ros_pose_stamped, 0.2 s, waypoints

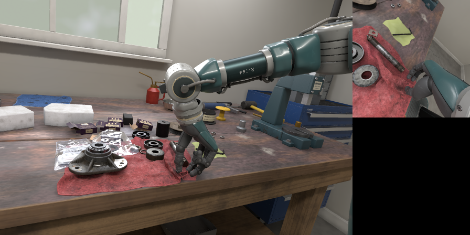R 522 -111 879, 0 23 -97, -1 -97 -23, 20, tips 15 29 124, 24 64 126, 6 65 126, -10 40 66, -21 39 59. Camera 88 181 1147, 84 -47 -26, -45 -88 15
pose: {position: {x: 0.5217, y: -0.1112, z: 0.8787}, orientation: {x: -0.993, y: 0.003, z: -0.001, w: 0.116}}
gripper: {position: 0.0201}
thumb: {thumb_x: 0.0148, thumb_y: 0.0289, thumb_z: 0.1241}
index: {index_x: 0.0236, index_y: 0.0635, index_z: 0.1257}
middle: {middle_x: 0.0059, middle_y: 0.0646, middle_z: 0.1257}
ring: {ring_x: -0.0097, ring_y: 0.0400, ring_z: 0.0662}
little: {little_x: -0.0212, little_y: 0.0389, little_z: 0.0595}

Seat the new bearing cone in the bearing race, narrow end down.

pose: {position: {x: 0.5214, y: -0.1142, z: 0.8744}, orientation: {x: -0.993, y: 0.004, z: -0.001, w: 0.117}}
gripper: {position: 0.0208}
thumb: {thumb_x: 0.0153, thumb_y: 0.0293, thumb_z: 0.1241}
index: {index_x: 0.0243, index_y: 0.0648, index_z: 0.1257}
middle: {middle_x: 0.0058, middle_y: 0.0648, middle_z: 0.1258}
ring: {ring_x: -0.0097, ring_y: 0.0400, ring_z: 0.0663}
little: {little_x: -0.0204, little_y: 0.0388, little_z: 0.0593}
